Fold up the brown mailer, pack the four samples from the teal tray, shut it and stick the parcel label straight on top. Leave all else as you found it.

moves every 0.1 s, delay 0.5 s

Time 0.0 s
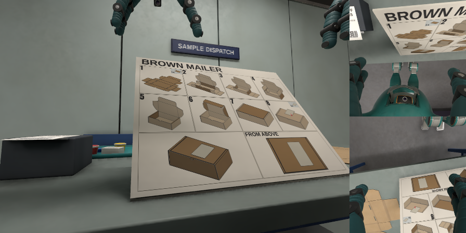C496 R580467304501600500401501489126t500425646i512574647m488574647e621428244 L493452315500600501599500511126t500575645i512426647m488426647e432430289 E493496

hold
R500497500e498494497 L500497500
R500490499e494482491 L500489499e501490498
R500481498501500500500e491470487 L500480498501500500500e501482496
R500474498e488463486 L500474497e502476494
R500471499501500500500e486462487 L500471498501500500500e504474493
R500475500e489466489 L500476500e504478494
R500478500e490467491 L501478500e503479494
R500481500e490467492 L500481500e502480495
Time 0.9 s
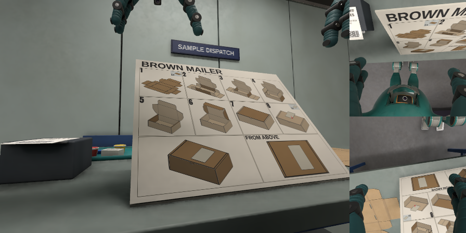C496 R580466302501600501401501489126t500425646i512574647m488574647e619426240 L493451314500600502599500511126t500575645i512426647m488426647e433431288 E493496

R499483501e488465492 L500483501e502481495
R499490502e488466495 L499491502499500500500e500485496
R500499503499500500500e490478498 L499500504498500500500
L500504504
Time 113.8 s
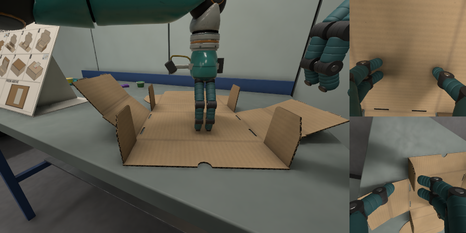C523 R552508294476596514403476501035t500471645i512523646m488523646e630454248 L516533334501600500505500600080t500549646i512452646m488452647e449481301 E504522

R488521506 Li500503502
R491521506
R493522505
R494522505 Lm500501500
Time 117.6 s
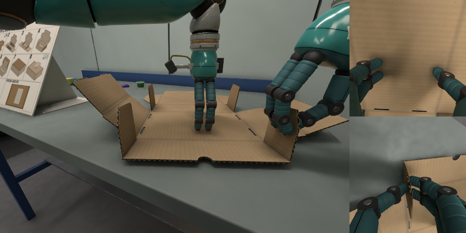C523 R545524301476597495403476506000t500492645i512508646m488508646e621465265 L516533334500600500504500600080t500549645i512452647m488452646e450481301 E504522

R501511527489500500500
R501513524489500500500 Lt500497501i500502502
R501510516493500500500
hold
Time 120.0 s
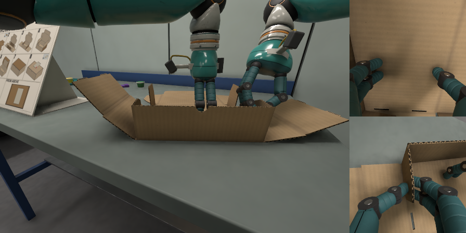C523 R546529322474587458404478515000t500494644i512508646m488507646e599474283 L516533334501600500504500600080t500549646i512452646m488452646e450481301 E504522

L501464494497500500500
L500471489494500500500t500506500i500495499m500496500
Rt500520489i500479490m500479489 L500485481491500501500t500510500i500490499m500491500e501487500
L501497476489500501500t500503499i500497499m500497500e499491500
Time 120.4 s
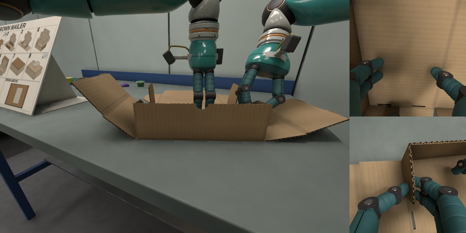C523 R546530323474587458404478515000t500494644i512508646m488508646e598474283 L515523334500600500504500600077t500547646i512454648m488452646e449475301 E504522

L501508476489500500500t500509500i500491500m500491500e498498501
L501516479490501500500t500510500i500491500m500491500e498504500
L501528488494500500500t500509500e498511500
L501536496t500499500i500501500m500501500
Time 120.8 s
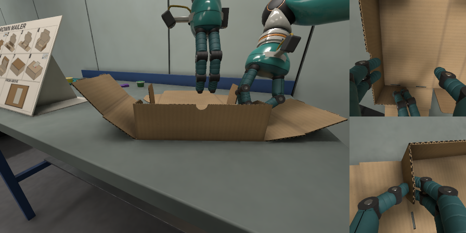C523 R546530323474587458404478515000t500494644i512508646m488508646e598474283 L515511328500600492504508600092t500555646i512446647m488446647e449468302 E504522

L500535501499500500500
L501525505t500491500
L500516507t500494500i500504500m500504500
L500510508t500497500i500504500m500504500
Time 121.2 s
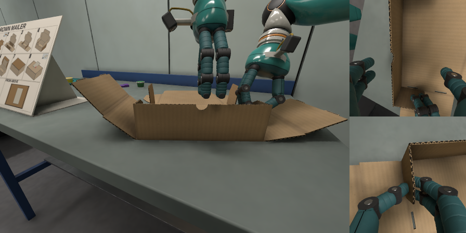C523 R546530323474587458404478515000t500494644i512508646m488508646e598475283 L516517320499598480504520598113t500566646i512436647m488436647e448469302 E504522

Li500504500m500504500
L500503502t500499500i500504500m500504500
L500505500i500504500m500504500
L501509500t500497500
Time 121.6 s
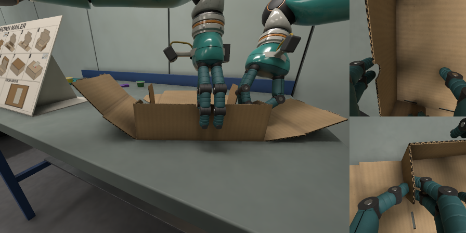C523 R546530323474587458404478515000t500494644i512508646m488508646e598475283 L516528321499598479504521598101t500558646i512440647m488440647e449475301 E504522

L501512500t500499500i500499500m500500499
L500515499t500494500i500505500m500506500
Rm500478488 L500515498t500485501i500513501m500514501
Lt500479500i500517500m500518501
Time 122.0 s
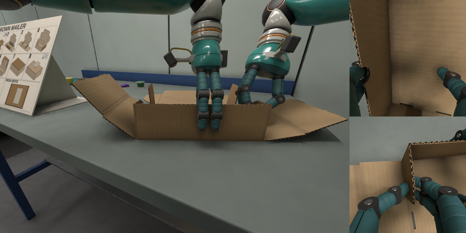C523 R546530323474587458404478515000t500494644i512508646m488508646e598475283 L516530323499598479504521598095t500557646i512445647m488445647e450476301 E504522

L500514498t500485501i500511500m500512501
Lt500487501
Rt500515493i500484493m500483491 Lt500497501i500506500m500506500
Rt500505498i500494498m500494498 Lt500500501i500504500m500504500
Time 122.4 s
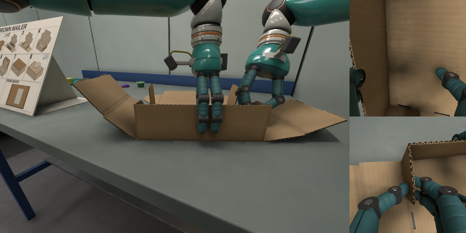C523 R546530324474587458404478515000t500494644i512508646m488508646e598475283 L516531323500599483504517598088t500554645i512449647m488448646e449477302 E504522

Rt500499500i500501500m500501500 Lt500501501i500503500m500503500
Rt500498500i500502500m500502500 Lt500503501i500502500m500502500
R500504500t500497500i500503500m500503500 Li500502500m500502500
Rt500496500i500503500m500503500 Lt500504500i500501500m500501500
Rt500485501i500512500m500512500
Rt500483501i500513500m500515499 Lt500504501
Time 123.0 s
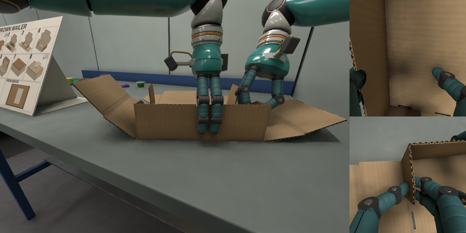C523 R546530324474587458404478515000t500494644i512509646m488509647e598475284 L516531323500599483504517598082t500549645i512449647m488449646e449477302 E504522

Ri500511500
Rm500506500 Lt500505501
Rt500497500 Li500501500
Lm500501500
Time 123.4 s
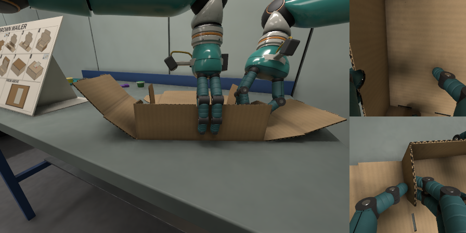C523 R546531323474587458403478515007t500489644i512513646m488512647e598475283 L516531323500599483504517599084t500549645i512448646m488448646e449477302 E504522

hold
hold
hold
R501502501
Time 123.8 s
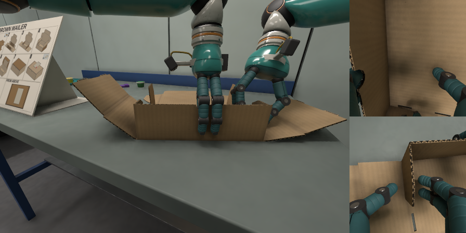C523 R546531323474587458403478515035t500474645i512525646m488526647e598475283 L516531323500599484504516599084t500549645i512448646m488448646e449477302 E504522

R501499502
R504486505e500489501
R506471509e498482502
R508464511e497481502
R508465512499503500500e495483503
R505472515494515501500e494488503
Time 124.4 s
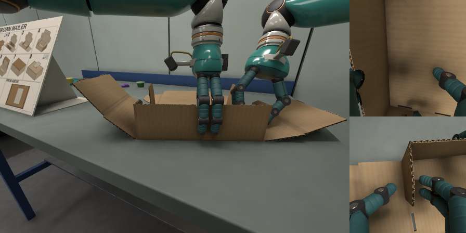C523 R546531323474587458403478515036t500473645i512526646m488526647e598475283 L516531323500599484504516599084t500549644i512448646m488447646e449477302 E504522

R501479518490528502500t500498500i500502500m500502500
R498488519487535502500
R496492519487537503500m500502500
R495495518486537503500
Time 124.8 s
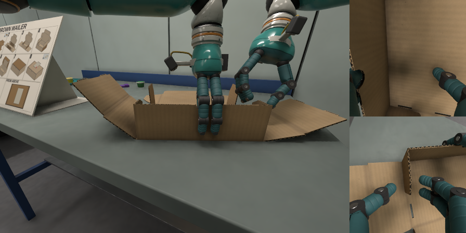C523 R549518326474587459404478516036t500473645i512526646m488526647e597467284 L516531323500599484504516599084t500549644i512448646m488447646e449477302 E504522

R496495518485537504500t500497500i500503500m500503500
R496495518483536505500e511503494
R495495518481535506500
R495495518480532508500
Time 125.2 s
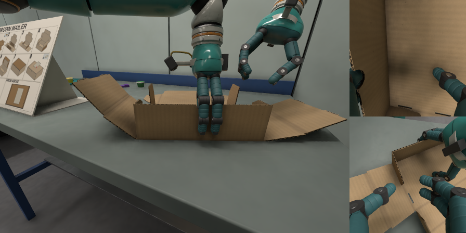C523 R548509333455580462420482557039t500471645i512527646m488527647e597467285 L516531323500599484504516599084t500549644i512448646m488447646e449477302 E504522

R495496519479531509500t500497500i500503500m500503500
R495496519477531511500
R495495518476530513500e511517492
R495496518476529513500e511523490
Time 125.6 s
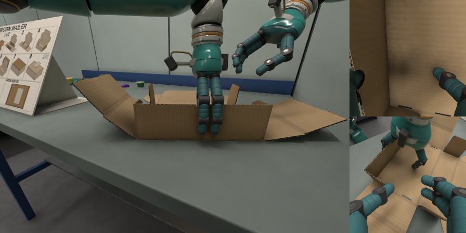C523 R545507341433570476463496593044t500469645i512530646m488530647e601469282 L516531323500599484504516599084t500549644i512448646m488447646e449477302 E504522

R495496517479527512500e512524489
R497498511487517508500e508516492
R500500505495506504500
hold
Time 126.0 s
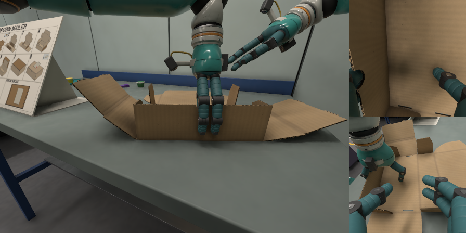C523 R542504349416553492507526596049t500466645i512532646m488532647e605474280 L516531323500599484504516599084t500549644i512448646m488447646e449477302 E504522

hold
hold
hold
R501502502
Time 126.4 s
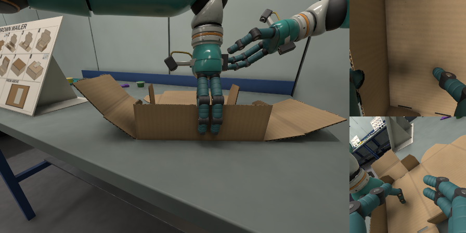C523 R540502354409541508530550581050t500466645i512533646m488533647e607481276 L516531323500599484504516599084t500549644i512448646m488447646e449477302 E504522

R501503502
hold
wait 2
R499517512496508504500
R498533523492516509500
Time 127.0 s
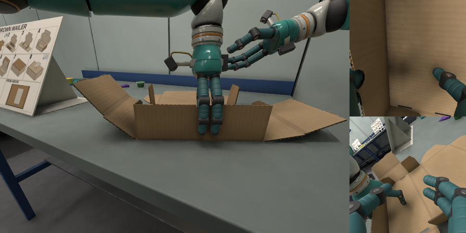C523 R540502354409540508530550581050t500466645i512533646m488533647e607481276 L516531323500599484504516599084t500549644i512448646m488447646e449477302 E504522

R498542528491519512500e491538496
R498539527492519512500e489537495
R497537520492516510500e489535494
R497531513494513508500e492529492
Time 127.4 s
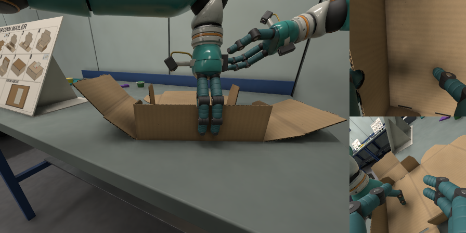C523 R540504356408539512532553579050t500466645i512533646m488533647e607483276 L516531323500599484504516599085t500549644i512448646m488447646e449477302 E504522

R498515500497505506500
R500494488500498504500t500496501i500505501m500505500
R500484482503495502500
R500482481505494501500t500496500i500504500
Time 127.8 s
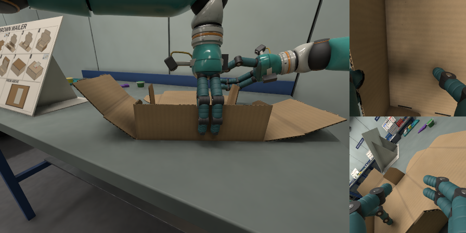C523 R538522367409525533541569560050t500466645i512533646m488533647e603498274 L516531323500599484504516599084t500549644i512448646m488447646e449477302 E504522

R499484479507493500500t500490500i500510500m500509500
R499487477509493499500t500495500i500504500m500503500
R499492475511493497500t500490500i500511500m500508500
R500497475513492496500t500495500i500505500m500502500
